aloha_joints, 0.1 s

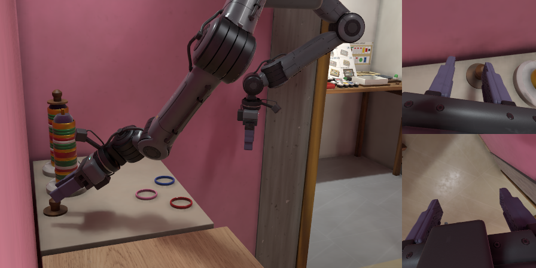R joints -55 9 -12 118 11 -63 5, 80 -214 39, 0 0 -100, 0 -100 0, 94. L joints 15 50 -71 83 31 -32 -109, 498 384 70, 80 17 -57, 21 -98 0, 43. Torso joints 615. Base. Camera 28 1309 519, 14 -95 -29, -99 -15 3
[0.261, 0.879, -1.234, 1.441, 0.533, -0.553, -1.903, 0.46, -0.955, 0.165, -0.217, 2.062, 0.183, -1.093, 0.096, 1.00, 0.615, 0.000, 0.000, 0.000]

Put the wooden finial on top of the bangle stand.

[0.284, 0.811, -1.226, 1.421, 0.548, -0.623, -1.930, 0.46, -0.955, 0.165, -0.221, 2.061, 0.186, -1.092, 0.095, 1.00, 0.615, 0.000, 0.000, 0.000]
